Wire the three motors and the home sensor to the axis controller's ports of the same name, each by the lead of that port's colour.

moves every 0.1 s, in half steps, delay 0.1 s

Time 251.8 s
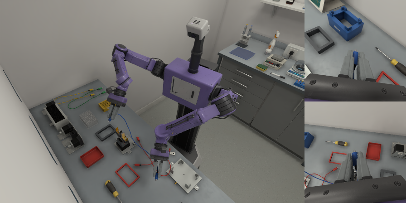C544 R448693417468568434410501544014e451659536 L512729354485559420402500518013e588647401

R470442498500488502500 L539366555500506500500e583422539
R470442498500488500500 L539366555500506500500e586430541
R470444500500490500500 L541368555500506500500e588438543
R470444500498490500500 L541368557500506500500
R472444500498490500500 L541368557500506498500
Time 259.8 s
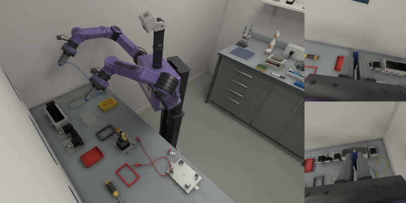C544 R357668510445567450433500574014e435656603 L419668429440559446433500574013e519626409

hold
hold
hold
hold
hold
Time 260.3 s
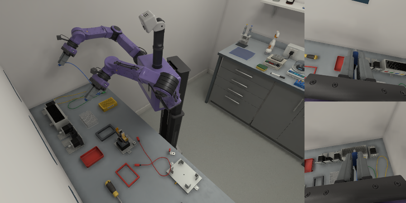C544 R357668510445567450433500574014e435656603 L419668429440559446433500574013e519626409

hold
hold
hold
hold
hold
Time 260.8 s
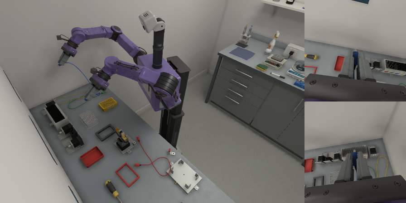C544 R357668510445567450433500574014e435656603 L419668429440559446433500574013e519626409

hold
hold
R491524483 L477518518
R481552465 L455538536
R474590454 L434570552
R470618456 L424598556
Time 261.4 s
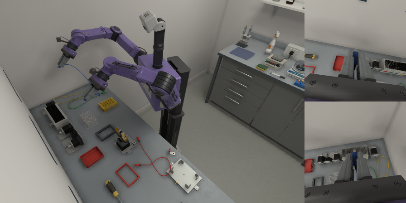C544 R356672507445567450433499574014e434656602 L416671432440559445432500574013e516626410

R477638466498502500500 L434624550500502500500
R486644475 L451638540
R495646484 L470648527500502502500
R499646492 L485654515500502502500
R500648496 L493656509
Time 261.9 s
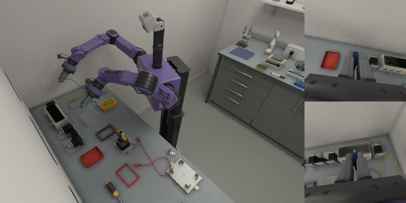C544 R352698502444567451434500575014e429662599 L405695440440559445433500574013e497631417

R500650496 L495658506
R500652498 L494658504498502500500
R500650496 L496658504e426566524
R498650494500502500500 L496658500e428572526
R493648491 L492656497500502502500e430580524
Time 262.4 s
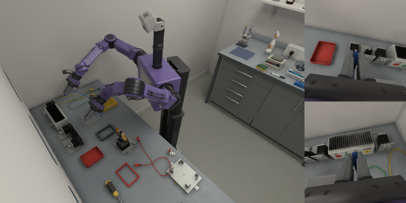C544 R352727501444567451434500575014e425670598 L403725441439558445433501574013e483641420

R489646487 L485654491e433590520
R483640483 L481648486e441594515
R480624480 L478630482500502500500e453590510
R478600480 L478606482e465578509
R485564485 L485568485
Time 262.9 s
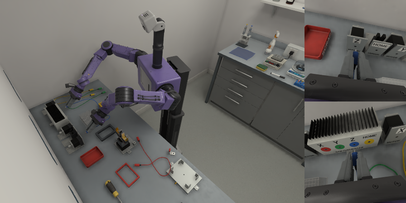C544 R349754498444567451434500575014e420681591 L400753439439557446434500575013e470658424

R491532491498500502500 L491536493
hold
hold
hold
hold
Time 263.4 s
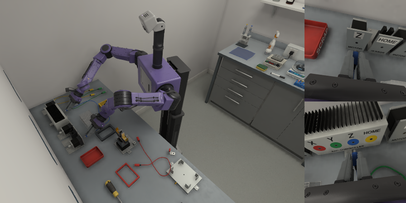C544 R347760497444566451434500575014e418686587 L398760437438557446434500575013e467665424

hold
hold
hold
hold
hold
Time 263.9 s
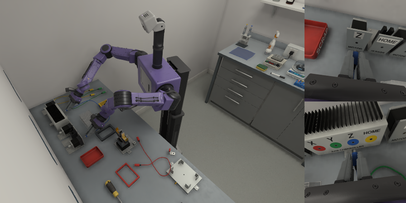C544 R347760497443566451434500575014e418686587 L398760437438557446434500575013e467665424

hold
L496500494
L489498489
L485498485502500498500
L481498484
L481498484
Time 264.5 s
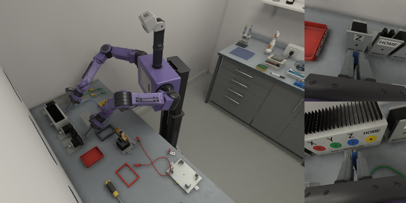C544 R347760497443566451434500575014e418686587 L397760436439558446434500575013e467665424

L481498484
L481498484
L480500482
L478498482
L478498480
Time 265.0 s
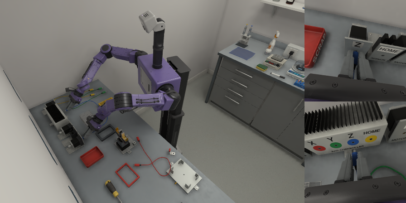C544 R347760497443566451434500575014e418686587 L394760433439559447434500575013e468666422

hold
L483498483
hold
hold
hold
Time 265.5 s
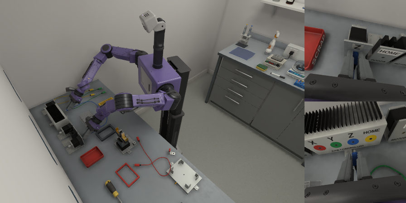C544 R348760497443566450434500575014e418686587 L393760432440560447434500575013e468667421

hold
hold
L494498495
L502498500
L502498502
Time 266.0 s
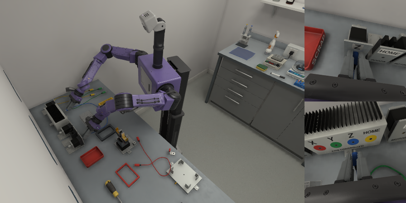C544 R347760497443566450434500575014e418686587 L393760432440560447434500575013e468667421

hold
hold
hold
hold
R496498494 L502498500498500502523
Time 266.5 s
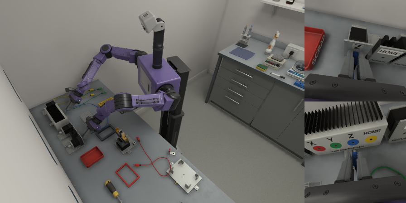C544 R347760496444566451434500575014e418686587 L393760432439559447434500575013e468667421

R489496491
R485496485
R483496483 L502498502500500500500
R482498481 L506482505
R482498481 L511460509
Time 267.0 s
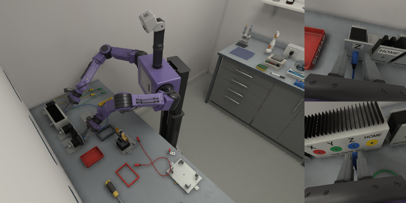C544 R345760494444566451434500575014e417686585 L393759433439558446434500575036e468666422

R481498484 L517430513
R481498484 L523406514
R481498484 L525388514e541418491
R478498482500500500500 L525376510e551412488
L524372504e559412485
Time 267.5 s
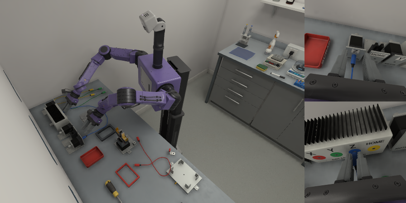C544 R342760492444567451434500575014e416686580 L397744435438558447434500575036e472657420

R481498486 L530376498e567418480
L551394492e572426476
L573422486e576436472
L587466483
L585504483
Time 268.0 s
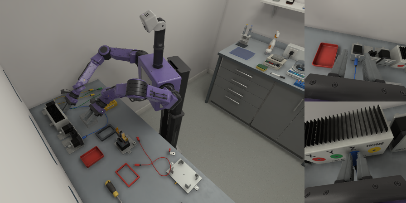C544 R342760491445567451434501575014e416685578 L407723435438558447435500576036e485641416

R487498489 L561520485
L533518489
hold
hold
hold
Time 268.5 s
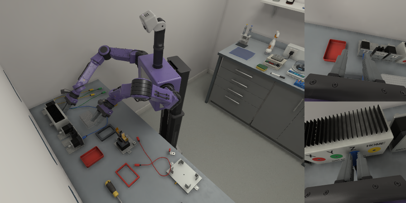C544 R342760491445567451434500575014e415685578 L417724434438558446434500575036e491638413

hold
hold
hold
L494506495
L491508493
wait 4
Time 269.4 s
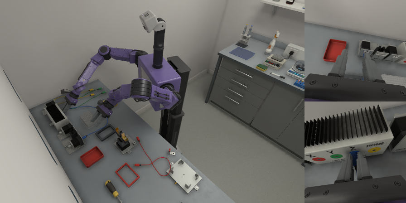C544 R342760491445567451434500575014e415685578 L416725433439558446434500575036e490638413

R496498496
R502498502
R504498504
L500500498
R504498504
L502498502
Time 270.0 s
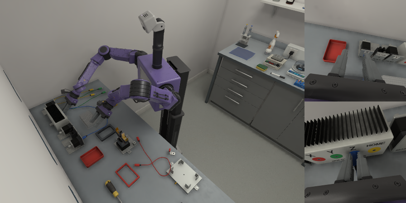C544 R342760491444566451434500575014e416685580 L416725432439558446434500575036e490639413

hold
R502498504
hold
hold
R502498502
hold
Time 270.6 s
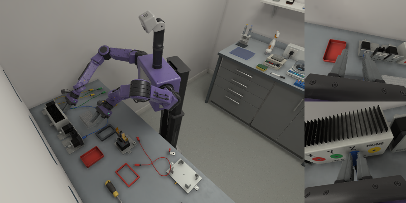C544 R342760491444566450434500575014e416686580 L416725432439558446434500575036e490638413

R502498502
hold
R502498500
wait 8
R500500500500500500523 L513494507498520480523
L525490514499540460500
L536486519497560444500
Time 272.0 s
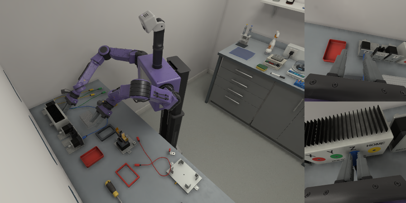C544 R342760491444566451434500575018e416686580 L416725433439559447435501576054e491638413

R504496500 L542488523497568440500
R508476505 L542486525499574442500
R517452515 L542486529502578446500
R528424522500504494500 L543484531504582452500
R540406527499512486500 L545484530506584455500
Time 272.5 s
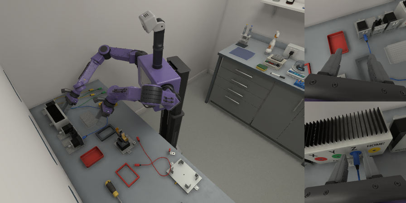C544 R342757492444566451434500575037e416684581 L423723437448580471477520595059e504637402

R546410522496532470500 L546484528507588459500
R548426520494550454524 L546484528509588463500
R550444518493566444500 L546484528513590469500
R552452518495576440500 L546482528516592473500
R556456518495582442500 L546482526520592478500
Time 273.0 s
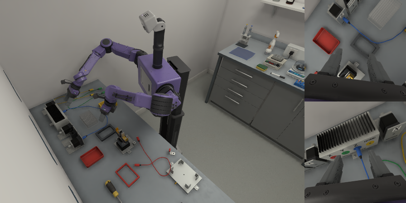C544 R350742496448575460453514587061e419674587 L432720442464593500537514592059e514643392

R557456515498586446500 L548480528523592482500
R560456517500588452500 L548480528527592488500
R560456517504590455500 L548478528530592494500
R560458519507592459500 L548478526534592497500
R560458519509594463500 L548478526536590501500
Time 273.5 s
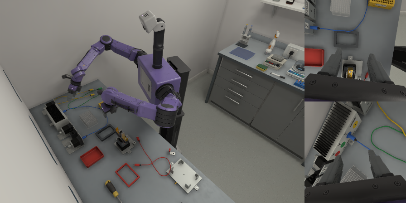C544 R361734500461591484512522597061e420665581 L441716448484594530584496555059e519652385

R560458519513596469500 L548476526539588505500
R560456519516596473500 L548474524543584509500
R562454519520598478500 L548474524547582512500
R562454519523598482500 L546476522549576514500
R564454517527598488500 L536482517537556513500
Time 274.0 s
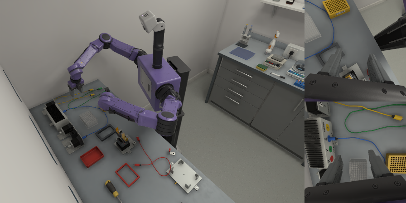C544 R372726504479597510570508571061e420657572 L450712453508583556600492498059e519661381

R562454517529596492500
R564452517534596497500 L508494505510514505500
R562450519536594501500
R564448517539592505500
R562450517541586509500 L500500500
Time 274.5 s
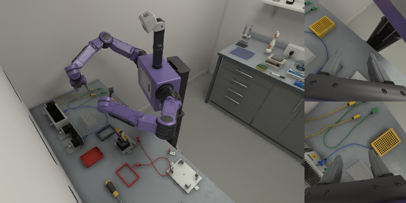C544 R384717507499593535599495516061e423650561 L455709455518573566596500473059e519664380

R545464510531562508500
R527478506520536504500
hold
hold
hold
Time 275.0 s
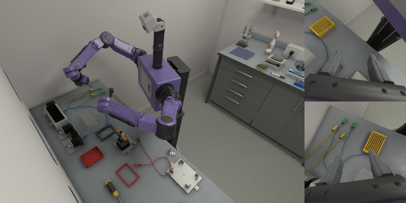C544 R392710509513586550597500476061e426646553 L455709455518573566596500473059e519664380

hold
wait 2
L502498502
L504498504
L504496504
hold
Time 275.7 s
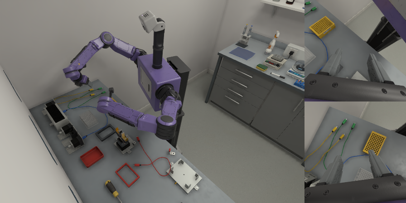C544 R392710509513585550597500475061e426646552 L455709455518573566596500473059e519664380

L502498502
hold
hold
hold
B502500495
B506500484
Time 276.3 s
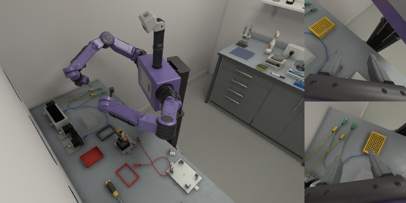C544 R392710509513585550597500476061e426646552 L455709455518573566596500473059e520664380

B512500468
R496502502 B518499452
R494504504 B523499439
R495504506498502500500 L492502505 B526498430
L496500504 B527498426
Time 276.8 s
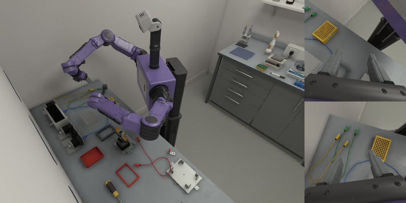C544 R386710524519585549593500464061e426646563 L443709462526573563592501462059e497664379

B528498425
R504498502500500500500 B527498431
B524498437
B519499448
B514499462
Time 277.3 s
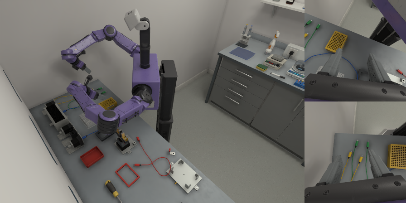C544 R381710556531586541580500441061e429646583 L419709482541573554580500439059e451664387

R504498498 L506498498 B509500479
R504496496 L506498496500500500500
R502498494
hold
hold
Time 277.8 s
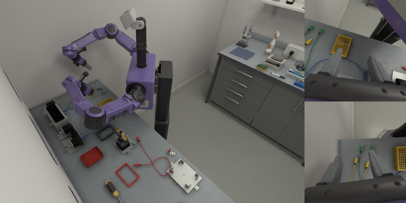C544 R380710565534586539576500435061e431646588 L414709488545573551575500434059e438664392

hold
hold
hold
hold
R527494516 L484512525
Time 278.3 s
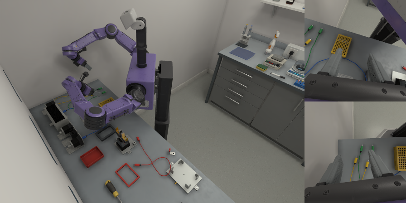C544 R380710564534586539576500435061e430646588 L414709488545573551575500434059e438664392

R555488536 L466526553
R585482559 L445542585
R604478574 L434552606
R617476581 L427558616
R623474578500500500500 L425560618
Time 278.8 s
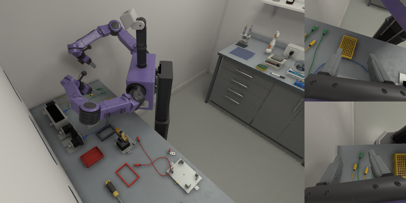C544 R390708571533586539576500435061e438643599 L407714498546573551575500433059e429663401

R618474573 L423560619
R608478565 L421562619
R576484546 L421562619
R544492526 L422562621
L423568619
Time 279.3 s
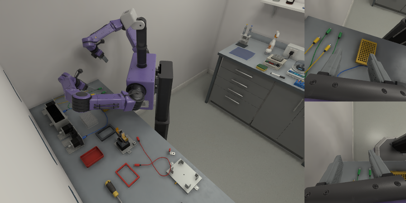C544 R411704585532586539576501435061e457640616 L393725520546573551574499433059e413668424

L427576614
L436590604
L451600592
L470604571
L486600547
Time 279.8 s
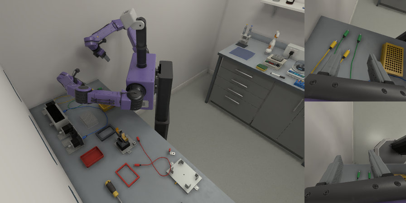C544 R414703586533586539576500435061e459640617 L379740541546573551574499433059e408681452

L496572524e507540542
L499542508500498502500
hold
L500506500
hold
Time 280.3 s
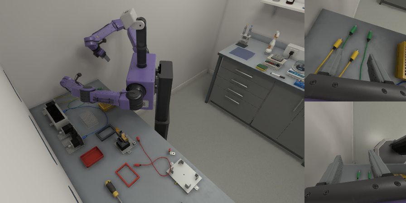C544 R414703586533586539576500435061e459640617 L377753547546573551575500434059e409690461

hold
L504516506500500500489
L511532511
L515548515
L517556517500500502500
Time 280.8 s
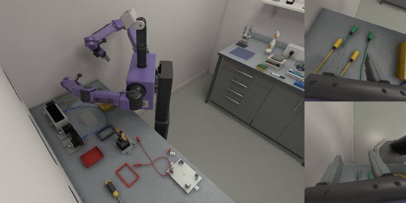C544 R414703586533586539576500435061e459640617 L378755548545573551575500434048e409691462

L515558515
L511554511
L509548507
L504538506
L504526504
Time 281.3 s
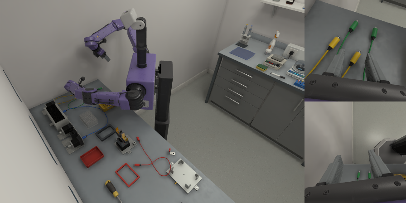C544 R414703586533586539576500435061e459640617 L381765550545573551575500434048e410697465

L502514502
hold
hold
hold
L500504500500500500460
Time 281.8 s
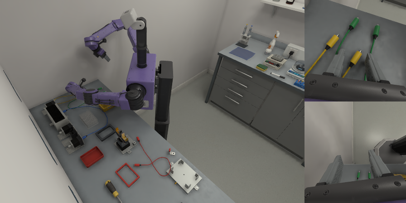C544 R414703586533586539576500435061e459640617 L381768551545573551575500434048e411699466

L500504500500500500460
L500502500500500500466
hold
hold
hold
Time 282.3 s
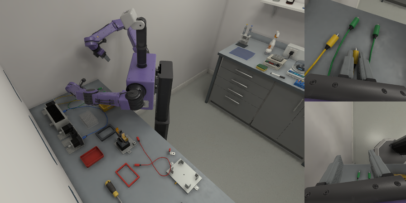C544 R414703586533586539576500435061e459640617 L381769551545573551575500434013e411699466

hold
hold
L500468498
L502436494
L504402478
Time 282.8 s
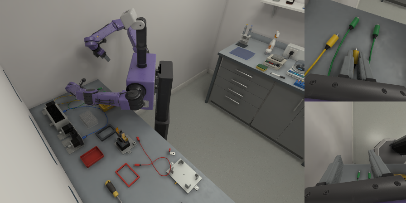C544 R414703586533586539576500435061e459640617 L381768551545573551575500434013e411699466

R498502498 L513388457
R481518488 L518386430e484412397
R458540477500498500500 L523394410e493414384
R435564463 L527406391e504420373
R418580457 L528416381e515428370
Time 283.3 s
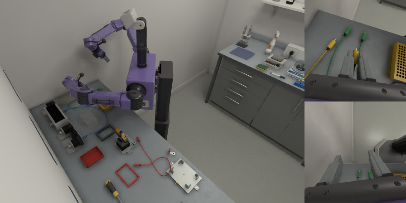C544 R412705585533586539576500435061e456641616 L383749543544574551575501434013e408684450

R408590451 L530424375
R406594450 L532428375
R405596448 L532434381
R405598448 L530442395
R405598448 L520458426
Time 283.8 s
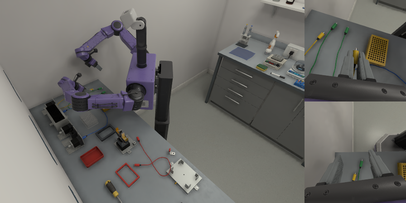C544 R395721576534585540577500436061e437649606 L388734520544573552575501434013e412672426

R406600450 L511476457
R410604451
R418608457
R437604467
R458594477
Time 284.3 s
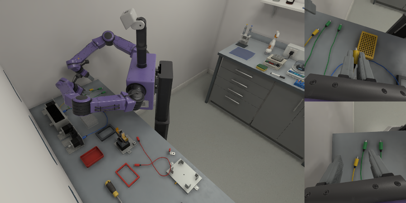C544 R377741567534585540576500436061e422663591 L391729510545573551575500434013e416669417

R479566488
R492538495
hold
hold
hold
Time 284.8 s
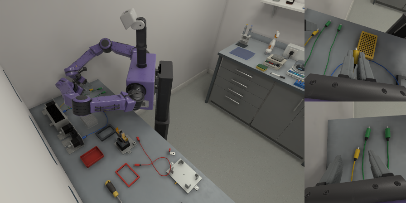C544 R372753564533586540577500436061e418673585 L391729510545573551575500434013e416669417

hold
R502516504500500500488
R507534509
R509554513
R509562513
R509562511
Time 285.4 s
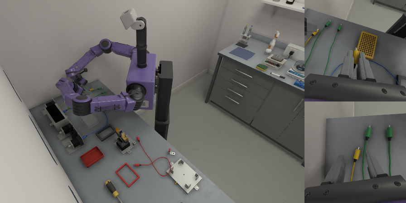C544 R373757565533586540577500436049e418675585 L391729510545573551575500434013e416669417

R507556509
R506548505
R504540504
R502526502
R500514502
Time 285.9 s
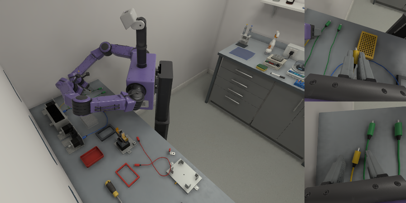C544 R374768566533586540577500436049e417681586 L391729510545573551575500434013e416669417

hold
hold
R500500500498500500460
R500500500500500500460
R500500500500500500463
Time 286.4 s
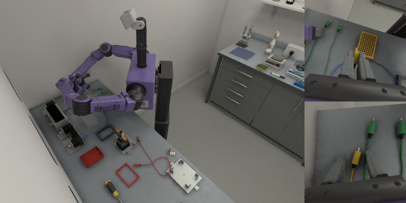C544 R374769567533586540577500436037e417682586 L391729510545573551575500434013e416669417

hold
hold
hold
R502470500 L500484500
R502438500 L500470500
